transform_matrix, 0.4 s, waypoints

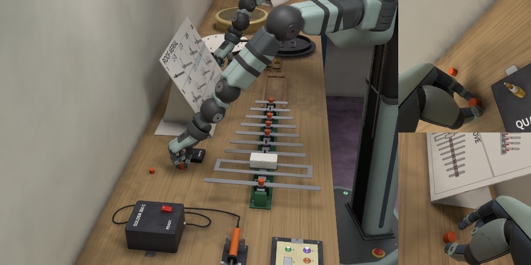R 437 -302 825, 0 0 -100, 86 50 0, 14, tips 12 21 104, 13 58 105, 5 37 62, -9 33 56. L 639 318 815, 0 0 -100, -100 -1 0, 4, tips 13 -27 104, 13 -50 105, 6 -38 53, -8 -35 47. Base. Camera 648 1535 1638, -5 -86 -51, -100 8 -5
right matrix: -0.505 0.863 0.000 0.437 0.863 0.505 -0.002 -0.302 -0.002 -0.001 -1.000 0.825; gripper: 0.014; thumb: 0.012 0.021 0.104; index: 0.013 0.058 0.105; middle: 0.005 0.037 0.062; ring: -0.009 0.033 0.056
left matrix: 0.005 -1.000 0.000 0.639 -1.000 -0.005 0.001 0.318 -0.001 0.000 -1.000 0.815; gripper: 0.004; thumb: 0.013 -0.027 0.104; index: 0.013 -0.050 0.105; middle: 0.006 -0.038 0.053; ring: -0.008 -0.035 0.047
base: 0.000 0.000 0.000

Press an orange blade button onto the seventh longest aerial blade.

right matrix: -0.505 0.863 0.001 0.436 0.863 0.505 -0.003 -0.302 -0.003 -0.001 -1.000 0.814; thumb: 0.013 0.020 0.105; index: 0.012 0.058 0.105; ring: -0.009 0.033 0.055
left matrix: 0.005 -1.000 0.000 0.639 -1.000 -0.005 0.000 0.318 0.000 0.000 -1.000 0.815; gripper: 0.000; thumb: 0.014 -0.035 0.103; index: 0.014 -0.043 0.103; middle: 0.006 -0.037 0.054
